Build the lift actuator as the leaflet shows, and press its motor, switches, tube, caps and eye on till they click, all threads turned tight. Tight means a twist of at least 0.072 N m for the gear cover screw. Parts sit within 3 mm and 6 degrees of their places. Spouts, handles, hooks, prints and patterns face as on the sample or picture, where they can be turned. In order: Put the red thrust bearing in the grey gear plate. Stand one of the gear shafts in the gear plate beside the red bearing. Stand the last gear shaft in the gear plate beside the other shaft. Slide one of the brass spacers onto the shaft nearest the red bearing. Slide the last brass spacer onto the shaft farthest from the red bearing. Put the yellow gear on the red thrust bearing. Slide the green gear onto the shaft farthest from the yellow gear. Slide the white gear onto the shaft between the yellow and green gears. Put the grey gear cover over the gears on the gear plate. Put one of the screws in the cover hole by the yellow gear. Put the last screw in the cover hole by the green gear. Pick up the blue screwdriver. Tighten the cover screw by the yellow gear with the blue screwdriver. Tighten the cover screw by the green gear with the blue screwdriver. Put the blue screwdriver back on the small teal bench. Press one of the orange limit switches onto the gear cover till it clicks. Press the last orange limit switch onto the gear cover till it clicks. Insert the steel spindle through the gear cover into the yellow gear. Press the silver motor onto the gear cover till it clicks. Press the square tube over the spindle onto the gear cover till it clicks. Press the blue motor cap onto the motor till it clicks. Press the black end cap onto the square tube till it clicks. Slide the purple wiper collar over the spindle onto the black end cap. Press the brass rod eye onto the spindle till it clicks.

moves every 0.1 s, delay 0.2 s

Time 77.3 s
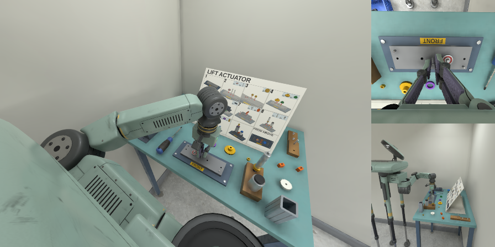C543 R517606326500600500416500554012e433560295

hold
hold
hold
R500488500500500500507
R501475500e504483499
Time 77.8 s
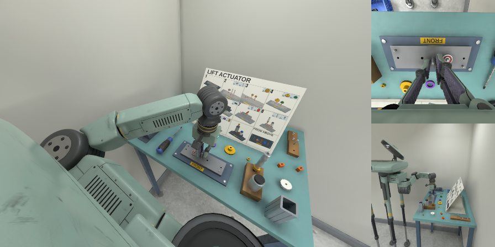C543 R517606326500600500415500553013e433560295

R507461500e509469500
R515457499e516465506
R532467499e526470520
R548484499e536474531
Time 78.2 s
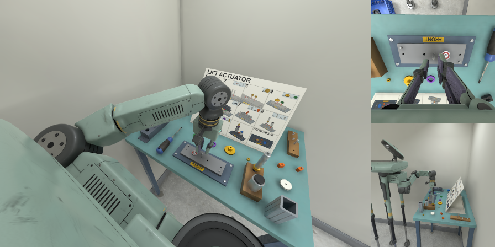C543 R518596326500600500415500553020e435553295

R557497500e543478536
R557503500e545482534
R557505499e547492536
R559506499e551499537
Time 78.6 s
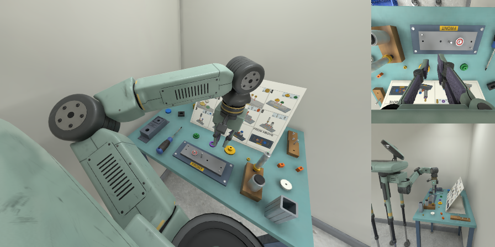C543 R535587326499600500415499553020e449541306

R559506499e554510538
R557506499e555509532
R558506499e555503524
R557506499e555497516
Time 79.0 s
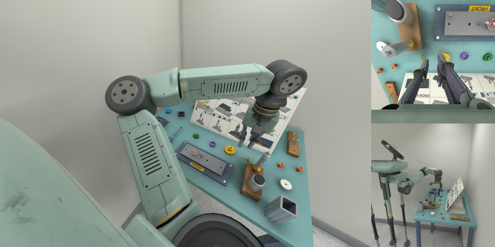C543 R559589325499600500416499553020e470540321

R557506500e555498512
R559505500e557498509
R557505499
R558506500
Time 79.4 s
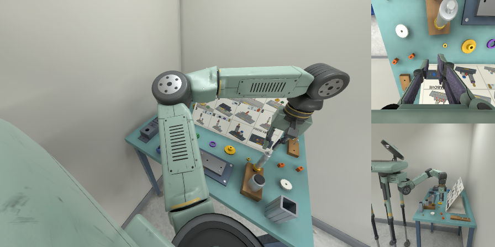C543 R583591325499600500416500554020e494540328

R557506508
R553505518
R545503531
R537503539
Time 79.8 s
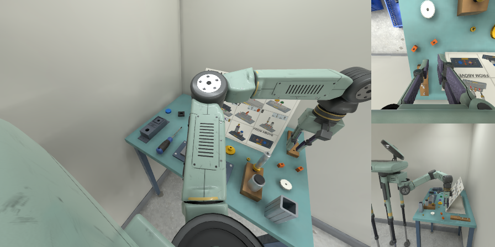C543 R607593325499600500415500553020e517541330

R530507538
R525512530
R516517519
R508519509
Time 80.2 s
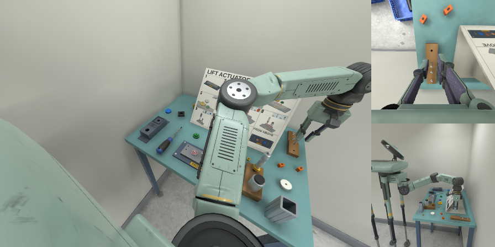C543 R624594339499600499415500553020e535546327

R501513503
R500505501
hold
hold
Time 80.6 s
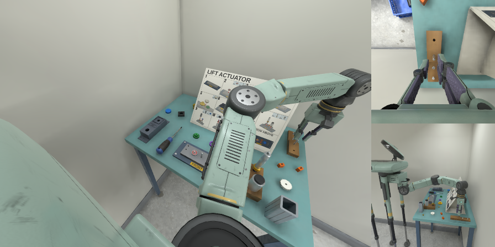C543 R628601344500600500415500553020e540550327

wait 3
R499507500500501500500
R499514500
R499517500
R499514501
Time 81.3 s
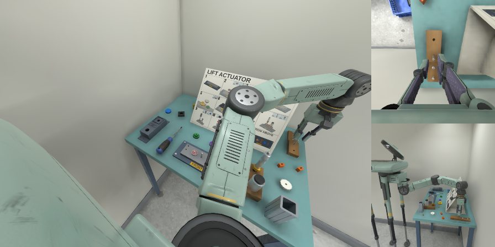C543 R628602344500600500416500554020e540550328

R499508500
R500503500
hold
R500500500
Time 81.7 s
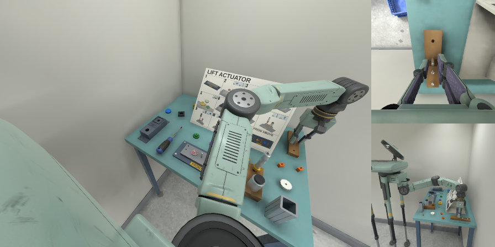C543 R628607344500600500416500554020e539553329

R500500500500500500480
hold
hold
hold
hold
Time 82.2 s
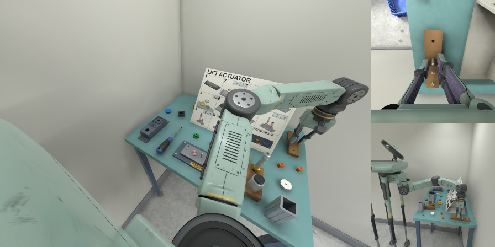C543 R628607344500600500416500554015e539553329

hold
hold
hold
hold
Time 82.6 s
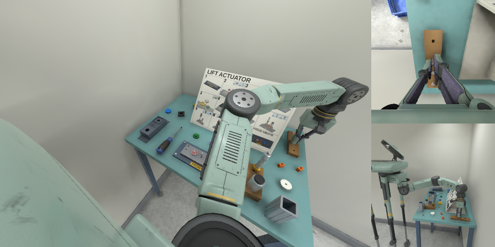C543 R628607344500600500416500554005e539553329

hold
R500487500
R498474499
R490466491
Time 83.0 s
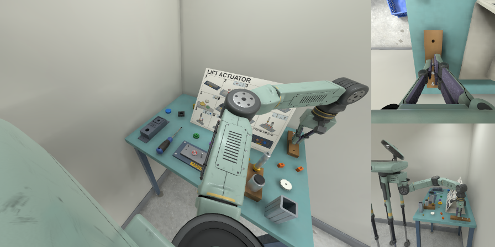C543 R628607344500600500416500554004e539553329

R480468481
R472479467
R467492459e464483503
R460500462e458488504
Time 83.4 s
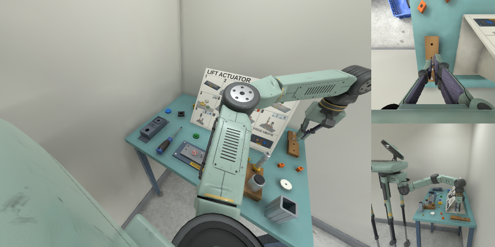C543 R624596340500600501416500554004e535547328

R451501471e451492504
R444501484e447505507
R442502493e446515507
R440503498e444515503
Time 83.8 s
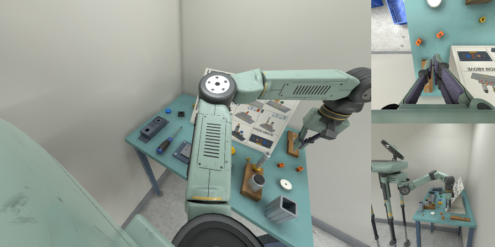C543 R607594326501600501416500554004e517541330

R441502499
R442501499
R442502498e443504486
R440502498e441501480
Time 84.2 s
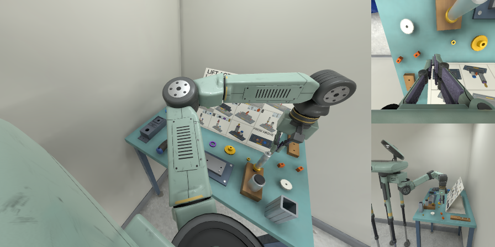C543 R583594324501600501416500554004e493546331

R441502499e442503476
R441502499
R442502499
R442502499
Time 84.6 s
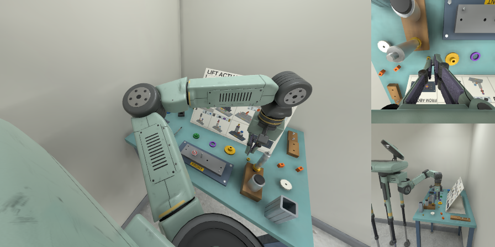C543 R559595323501600501416500554004e469547323

R442502499e450510460
R448503499e457501457
R457505498e466493457
R473511499e479496471
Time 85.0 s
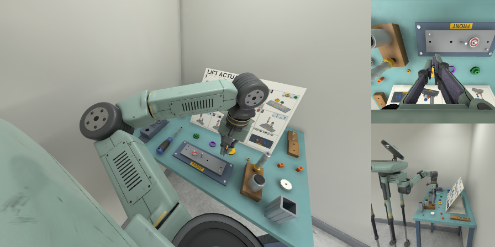C543 R535596323501600501416500554004e447553309

R488516500
R497512501
hold
hold
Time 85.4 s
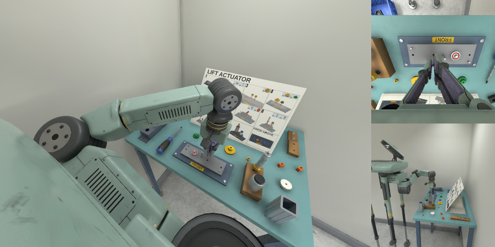C543 R522600322500600500416500554004e437552297

hold
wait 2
R500501499
R500502499500499500500
R500504499
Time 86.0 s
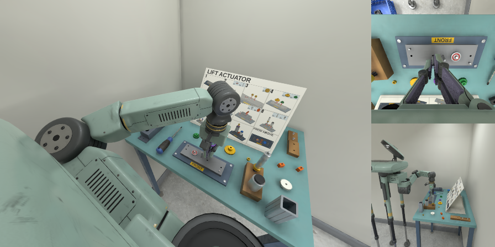C543 R522601322500600500416500554004e436553297

R500505500
R500506500
R500506500
R500504500
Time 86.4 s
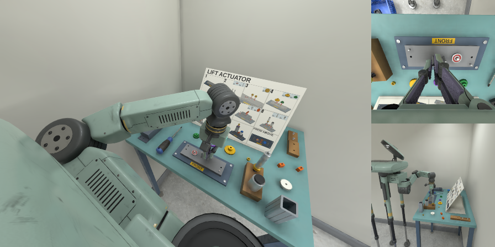C543 R522602322500600500415500553004e436553297

R500503500
hold
R500500500
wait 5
R500501500
R500503500
R500506500
R500509500
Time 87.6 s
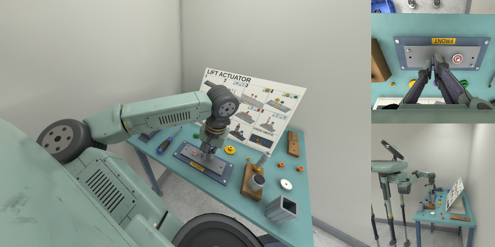C543 R522603322500600500415500553004e436554297

R500509499
R500508499
hold
hold
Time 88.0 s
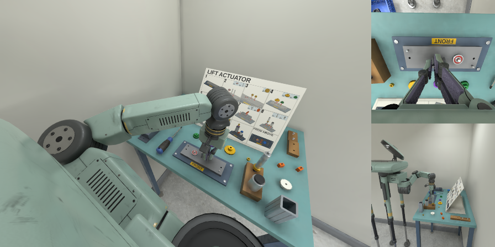C543 R522605322500600500415500553004e436555298

hold
R500506500
R500507500
R500507500
R500507499
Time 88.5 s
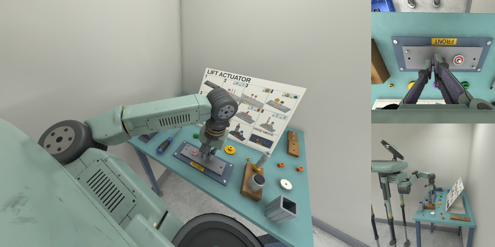C543 R522606322500600500415500553004e436555298

hold
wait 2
R500503499500501500510
R500501499500501500507
R500499500
